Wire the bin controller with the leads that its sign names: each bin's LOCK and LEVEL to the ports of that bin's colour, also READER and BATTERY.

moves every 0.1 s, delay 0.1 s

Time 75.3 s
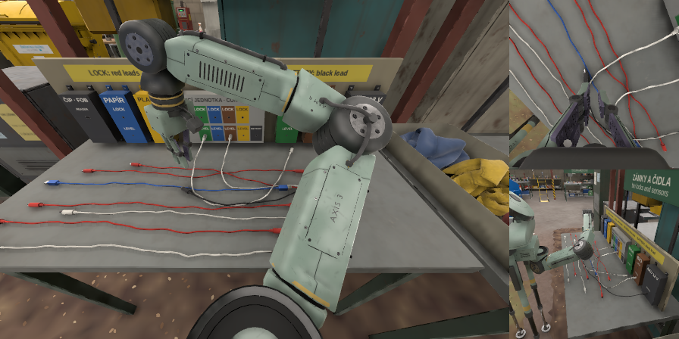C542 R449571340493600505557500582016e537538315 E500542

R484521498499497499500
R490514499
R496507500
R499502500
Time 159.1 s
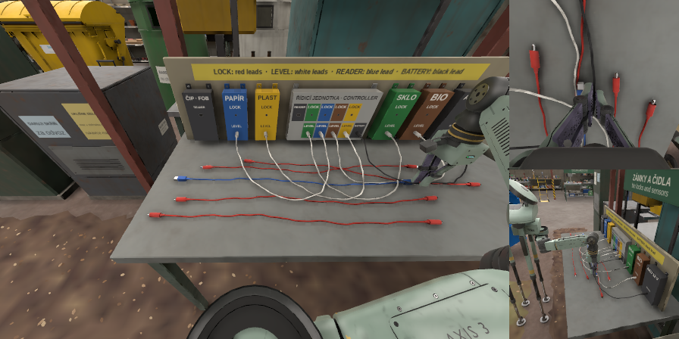C542 R626590337503600500501500400003e582554260 E500542

R521501531500500495500
R520504529500500495500
R515509522500500496500
R510514515
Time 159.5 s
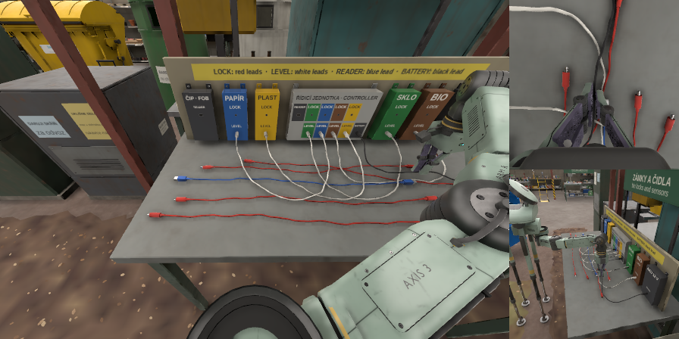C542 R635591350509600500500500400003e576554280 E500542

R507513509
R504509505501500499519
R501505502
hold
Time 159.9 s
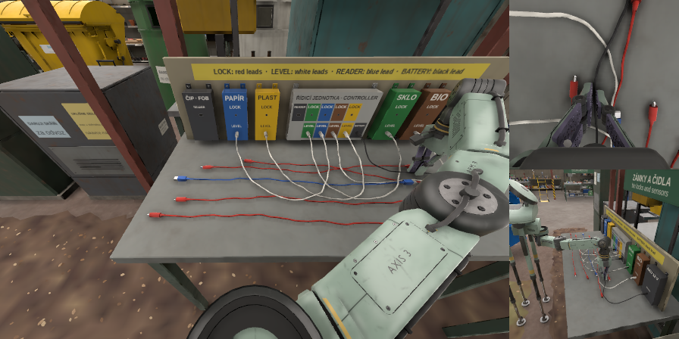C542 R637596353510599500500500400008e573557287 E500542

hold
R500500500
hold
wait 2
R500495500
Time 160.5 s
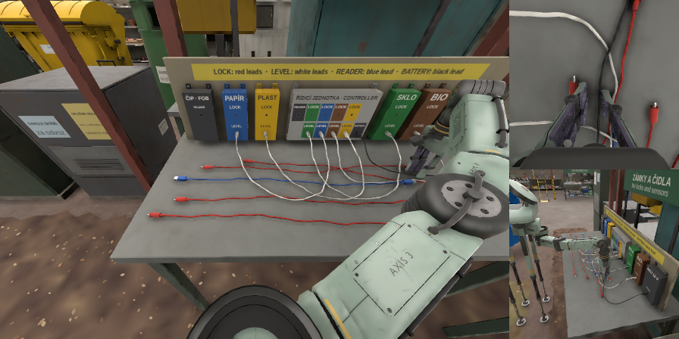C542 R637596353511599500500500400023e574557286 E500542

R499490500
R496484498
R494481495
R490482489500500501500e506486482
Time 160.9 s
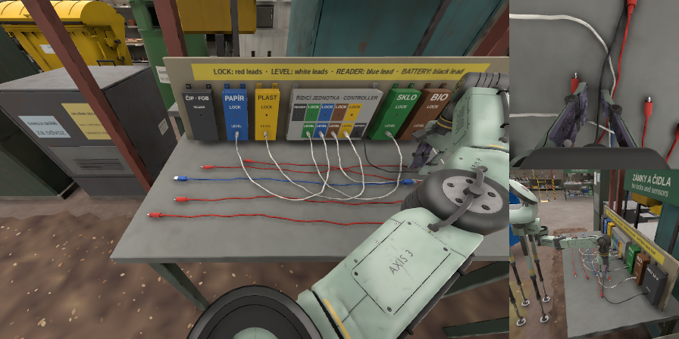C542 R636591352511599500500500400023e573555287 E500542

R485486485499500502500e509488471
R483490481500500502500
R483493482500500502500
R487495485500500502500
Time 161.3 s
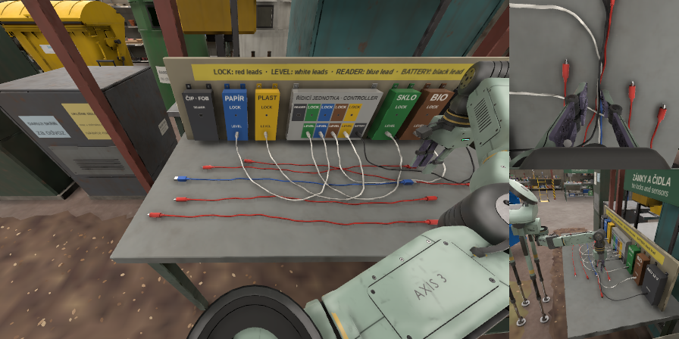C542 R630585346509600500500500400023e577550275 E500542

R491497491
R496499496
R499500499
hold
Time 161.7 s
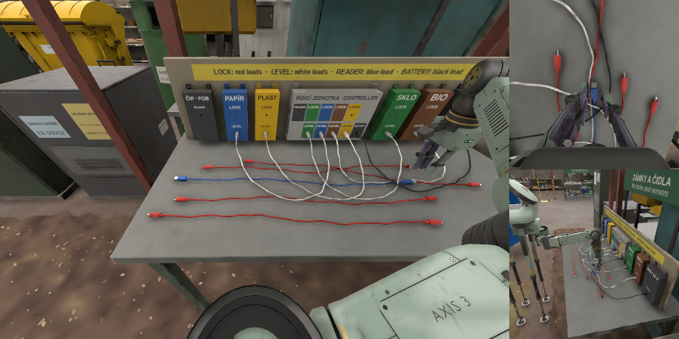C542 R627584343508600500500500400023e579550267 E500542

hold
R498495500500499501500
R495489500500498501500
R486486501500494500500
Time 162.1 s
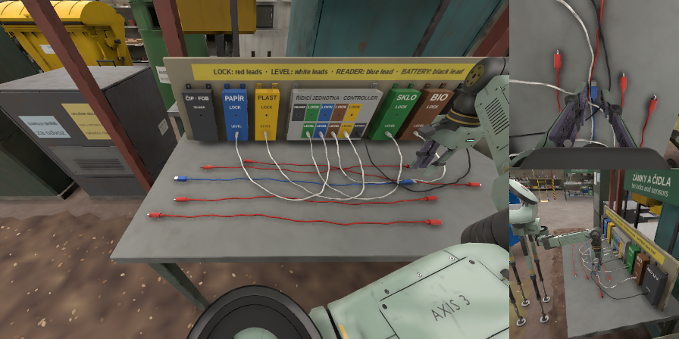C542 R626583343507600500502500400023e579549268 E500542

R477488501500489500500
R468493500500485500500e502493484
R464497500500483500500
R461499501500482500500
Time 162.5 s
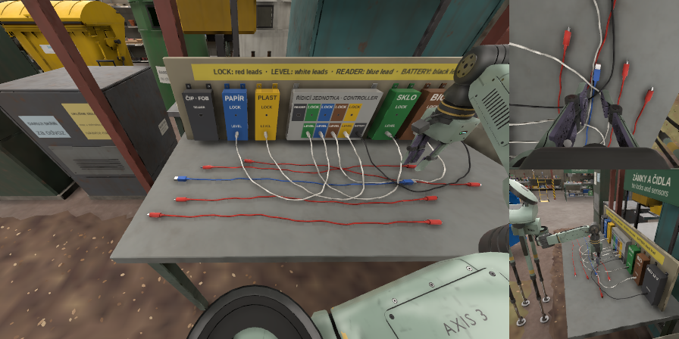C542 R615578343507600502519500402023e579547264 E500542

R460500501500482501500
R460500501499482501500e501499491
R461500501499482501500e500498494
R460500501500482501500e501500495
